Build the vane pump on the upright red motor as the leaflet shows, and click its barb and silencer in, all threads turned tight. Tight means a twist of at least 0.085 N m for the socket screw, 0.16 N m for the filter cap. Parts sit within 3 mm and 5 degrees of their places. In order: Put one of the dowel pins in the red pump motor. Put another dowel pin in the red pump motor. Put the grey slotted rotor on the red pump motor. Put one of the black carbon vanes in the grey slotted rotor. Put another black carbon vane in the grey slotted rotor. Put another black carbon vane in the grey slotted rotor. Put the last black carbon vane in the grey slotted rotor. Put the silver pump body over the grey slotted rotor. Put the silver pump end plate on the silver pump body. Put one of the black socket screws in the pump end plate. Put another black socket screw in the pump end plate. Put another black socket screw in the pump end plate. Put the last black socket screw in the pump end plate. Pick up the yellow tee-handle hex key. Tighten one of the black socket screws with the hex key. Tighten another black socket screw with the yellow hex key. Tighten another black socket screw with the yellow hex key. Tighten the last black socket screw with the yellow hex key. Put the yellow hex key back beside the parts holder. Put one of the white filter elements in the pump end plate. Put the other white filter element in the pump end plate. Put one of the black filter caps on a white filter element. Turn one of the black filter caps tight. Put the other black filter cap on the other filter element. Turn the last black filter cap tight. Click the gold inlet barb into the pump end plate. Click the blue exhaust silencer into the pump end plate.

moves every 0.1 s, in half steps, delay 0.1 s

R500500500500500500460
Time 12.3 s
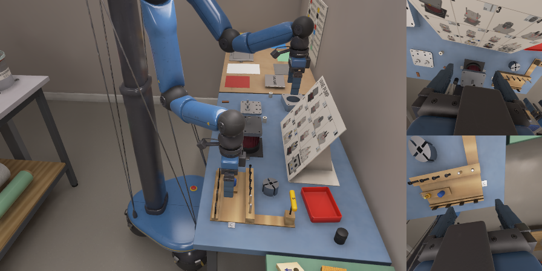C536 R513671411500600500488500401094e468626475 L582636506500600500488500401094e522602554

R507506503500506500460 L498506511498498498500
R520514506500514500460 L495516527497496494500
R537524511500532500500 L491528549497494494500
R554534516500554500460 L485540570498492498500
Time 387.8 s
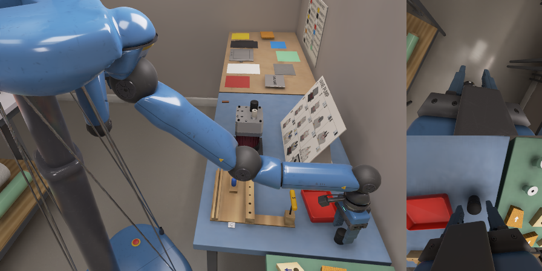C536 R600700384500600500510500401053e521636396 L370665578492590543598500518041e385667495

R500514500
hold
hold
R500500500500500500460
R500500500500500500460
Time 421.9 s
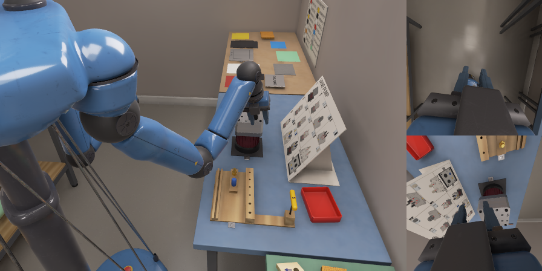C536 R545652468528593524405523522041e488646411 L414680530508594534597501475028e381667448

R500514392485478476500 L593512454492534502500
R499514390479478477500 L593512452490536502500
R499516390475480478500 L592510450490538502500
R497516391472480481500 L589510446491540504500
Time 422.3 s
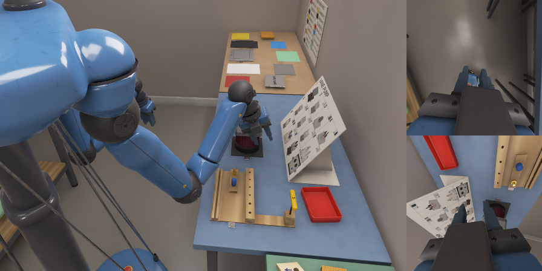C536 R545654444542589519409542503041e480657396 L435683519513596525587501450028e382667451

R497514389468480484500 L589508446493540503500
R497512389464480484500 L589508444494538503500
R495510387461478487500 L589506444494538503500
R493510387458478492500 L587504445494538503500
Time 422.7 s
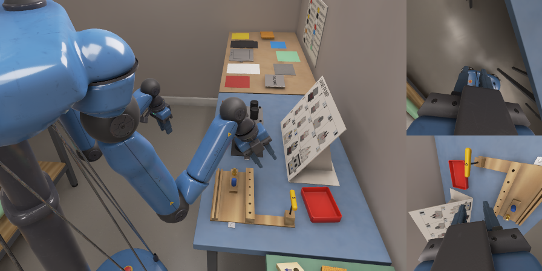C536 R544657419551586506417551477041e470663384 L455685506516597516568501427028e388667456

R492510385455478497500 L587504443494538503500
R492508385455478500500 L587504443497538505500
R491506388456478504500 L585504443497538505500
R489504388457476510500 L584504441497536505500
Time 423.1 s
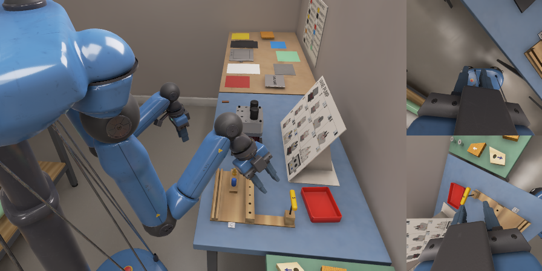C536 R542659394554584487425540448041e462666375 L474686493515598508544501410028e398666460

R487502389460474514500 L582504441497534507500
R485500389462474515500 L582502441497534507500
R483498389469474516500 L580502440498532509500
R483494391476474515500 L580502440496530513500
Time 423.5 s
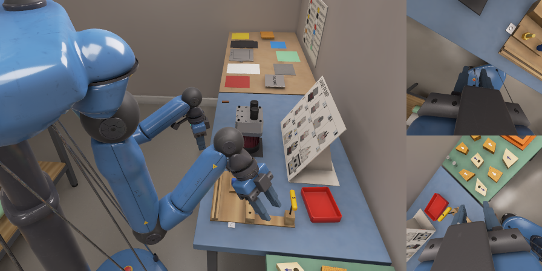C536 R538659370549583474435515426041e456667370 L492688480511599503519501402028e413662461

R485492401482476512500 L580502440496526513500
R492494438489486506500 L580502438500526508500
R498498480496496503500 L560502454501520504500
L527500481
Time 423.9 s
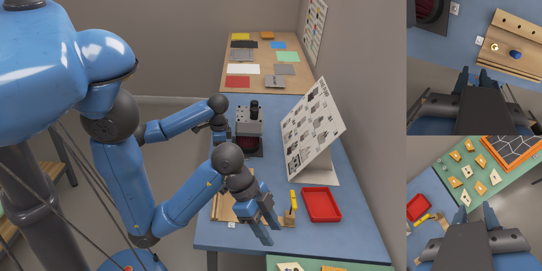C536 R536658353547583472446503416041e453667367 L510688466502600501498501400028e431654458

hold
hold
hold
hold
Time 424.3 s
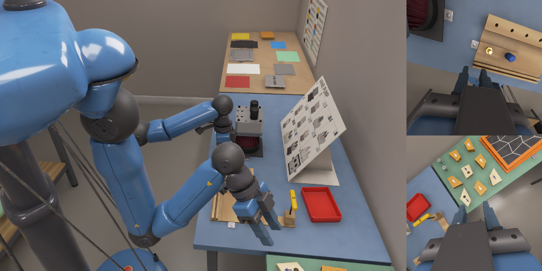C536 R536658353547584472445502416041e454667367 L511688465502600501497501400028e434652457

L502500498
R502502498
L502500500
R500500500
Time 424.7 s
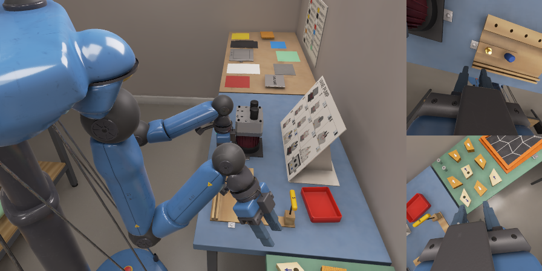C536 R536658353547584472445502416041e454667367 L512688465502600501497501400028e434652457

hold
hold
L513498491498502500500
L525496483498506502500
L537498472500510502500
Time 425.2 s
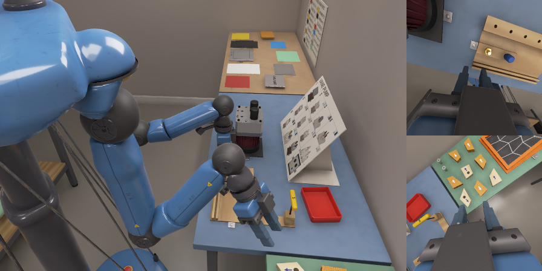C536 R536658353547584472445502416041e454667367 L513688464502600500496500400028e435651457

L542500465500510502500
L533504471498508502500
L519506482498506502500
L509506492
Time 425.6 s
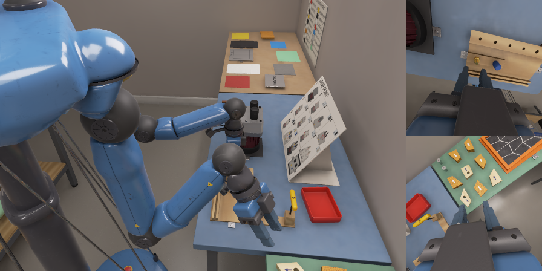C536 R536658353547584472445502416041e454667367 L521689458500600500489500401028e443645455

L504502497
hold
hold
L500512500502502500500
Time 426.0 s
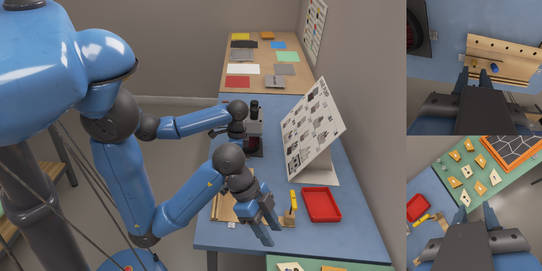C536 R536658353547584472445502416041e454667367 L522689457500600499488499401028e444644455

L500524500502504500500
L500536500500504498500
L500542500
L498536500500502500500
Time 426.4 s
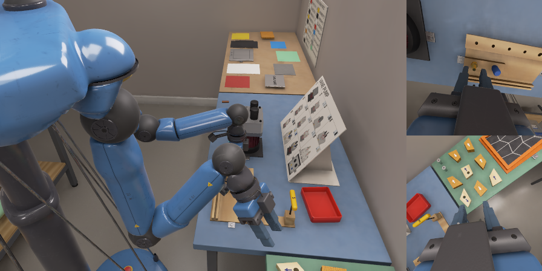C536 R536658353547584472445502416041e454667367 L523695457500600500486500401028e443645454

L500526500
L500514500
hold
L500500500
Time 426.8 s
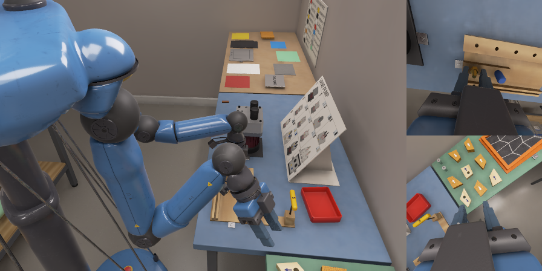C536 R536658353547584472445502416041e454667367 L522701457500600500485500401028e442645454

L500500500500500500472
hold
hold
hold
hold
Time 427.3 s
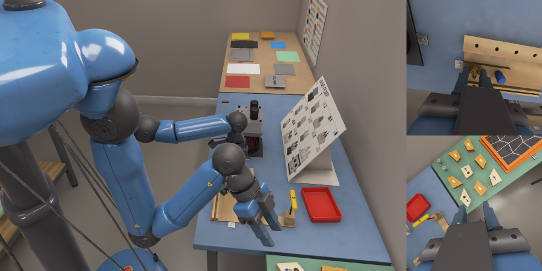C536 R536658353547584472445502416041e454667367 L522701457500600500485500401024e443645454

hold
hold
hold
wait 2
L500482500
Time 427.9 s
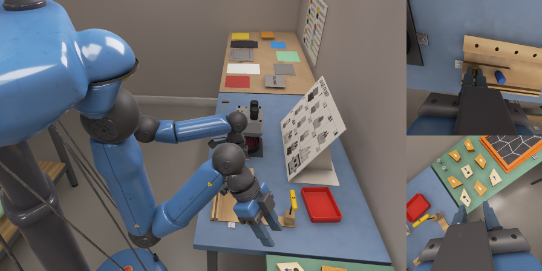C536 R536658353547584472445502416041e454667367 L522701457500600500485500401010e443645454

L498464500
L493460505
L489460514
L480450532
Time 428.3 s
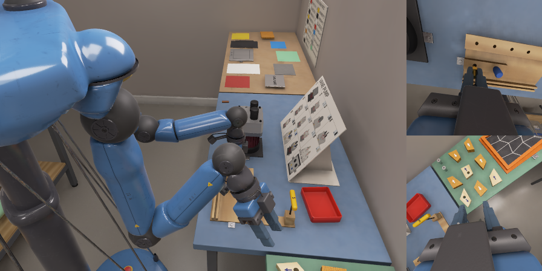C536 R536658353547584472445502416041e454667367 L522695457500600500485500401010e442645455

L471438548500498498500
L471432559502498489500
L478428565504500481500
L483428572506500477500
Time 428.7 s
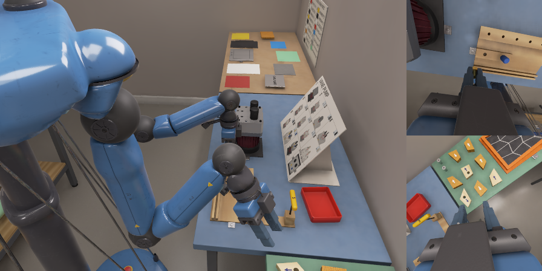C536 R536658353547584472445502416041e454667367 L517682467505600500486501401010e439648459

L492428575507498474500
L501432577508498478500
L510436582507500484500
L522442583506500491500
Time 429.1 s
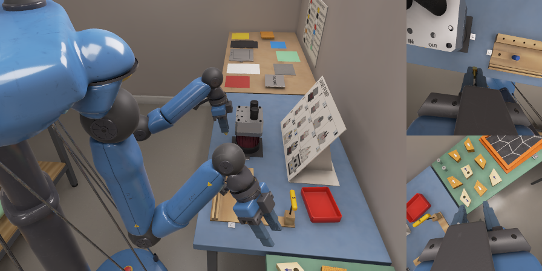C536 R536658353547584472445502416041e454667367 L515666484523597505487508401010e435650465

L532450581504498499500
L546462579500498512500
L554476571494498523500
L549488552492498524500
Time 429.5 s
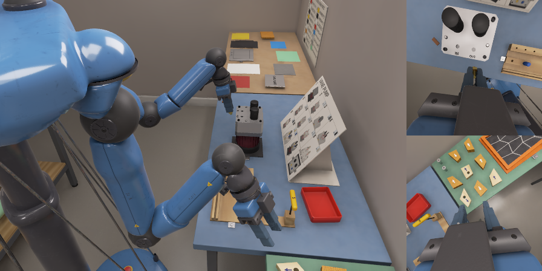C536 R536658353547584472445502416041e454667367 L522655502522597507488510401010e445640475

L539500531492500522500
L533506522492500522500
L525508515495500517500
L518514509497500507500
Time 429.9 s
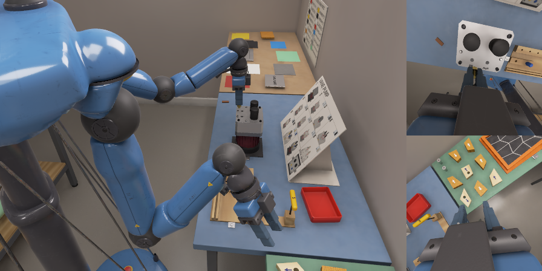C536 R536658353547584472445502416041e454667367 L531654511503600501487501401010e458618482

L513514504
L506508501
hold
hold
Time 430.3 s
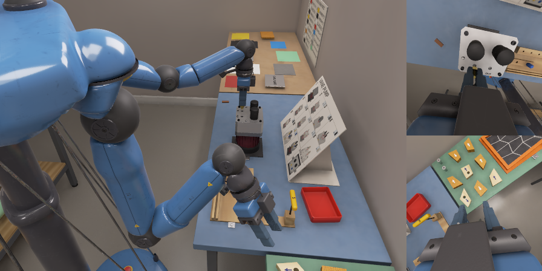C536 R536658353547584472445502416041e454667367 L534657513500600500487500401010e461612484

hold
hold
L500506500
L500512500
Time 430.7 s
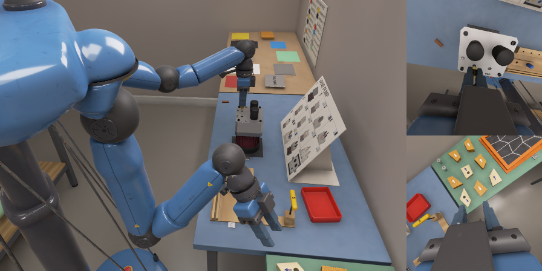C536 R536658353547584472445502416041e454667367 L534657513501600500487500401010e461612484

L500512500502500502500
L500508498
L500508498500500500500
L498508500
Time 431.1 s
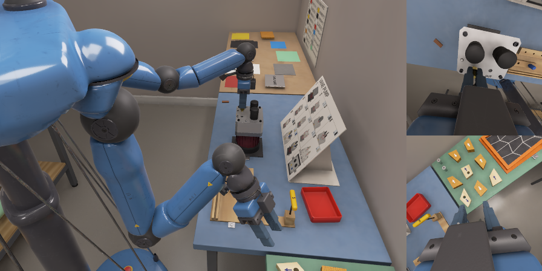C536 R536658353547584472445502416041e454667367 L534660512500600501487501401010e461612483

hold
hold
hold
L500506500
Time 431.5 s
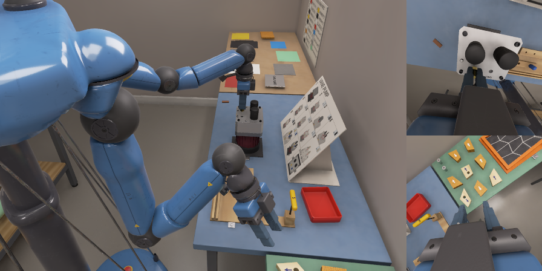C536 R536658353547584472445502416041e454667367 L534661513500600500487500401010e460613483

L500512500
L500514500
L500520500
R502500502 L500526500
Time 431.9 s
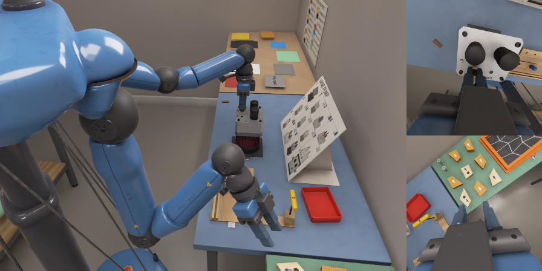C536 R536658352547584472445502416041e454667367 L534661513501600501487501401010e460613483

L498532500
L498532500
hold
hold
L498520500
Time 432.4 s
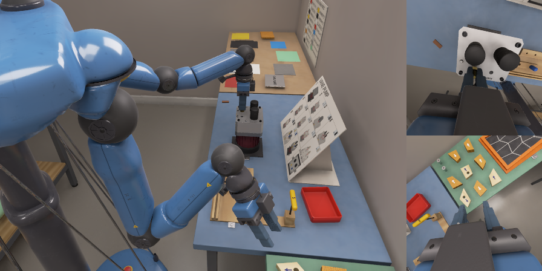C536 R535658352547584472445503416041e454667367 L534662513501600501487501401010e460613483

L498510500
L498502500
L498496500
L498494500
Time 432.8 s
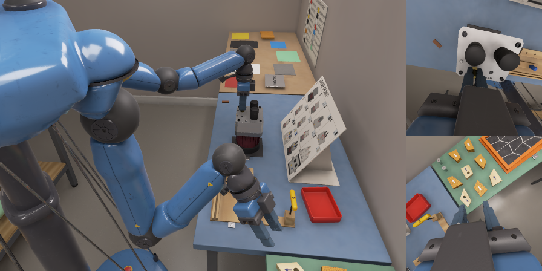C536 R536658353547584472445502416041e454667367 L534662513500600500487500401010e460613483

hold
hold
L500496500
L500498500500500500514
hold
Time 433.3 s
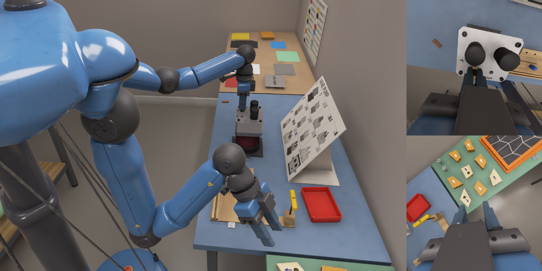C536 R536658353547584472445502416041e454667367 L534662513500600500487500401010e460613483

L498500500
hold
hold
hold
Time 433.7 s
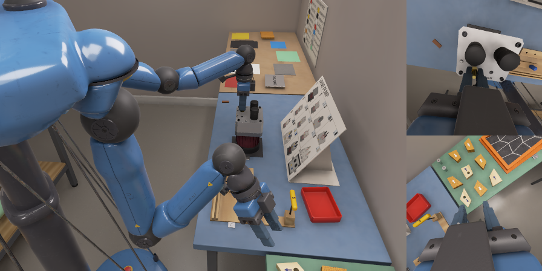C536 R536658353547584472445502416041e454667367 L534662513500600500487500401021e460613483

hold
hold
L500480498
L500462498500500500514
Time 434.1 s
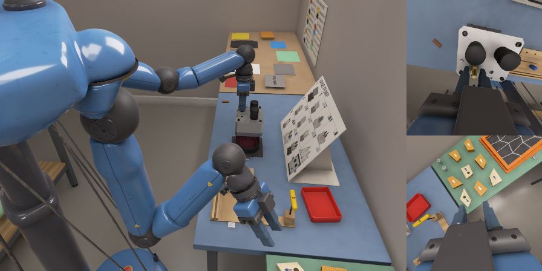C536 R536658353547584472445502416041e454667367 L534661513500600500487500401024e460613483

L498460492
L497466482
L492478457500500498500
L487490431501500496500
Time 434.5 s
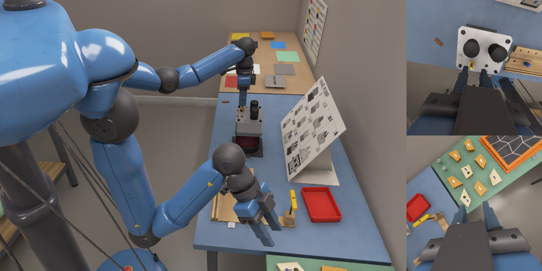C536 R536658353547584472445502416041e454667367 L534653510500600500487500401036e461613483

L485508413505500485500
L486520405506500477500
L483532401503500483500
L481540404499500494500
